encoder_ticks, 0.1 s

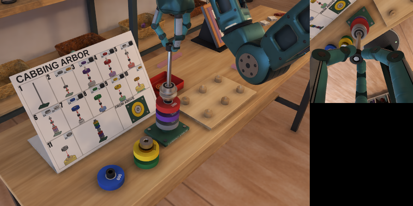R joints 17 27 112 23 -103 157, 515 -87 322, 1 1 -100, -95 -32 -1, 16, tips 0 -20 152, 8 5 147, -18 10 152. Torso joints 814. Base. Camera 78 521 694, 50 -61 -61, -77 -64 0
2243,2350,3323,2315,877,3834,16,0,-20,152,8,5,147,-18,10,152,814,0,0,2048

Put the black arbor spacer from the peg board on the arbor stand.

2277,2323,3289,2374,930,3823,1,0,-12,149,7,4,147,-8,5,148,814,0,0,2048
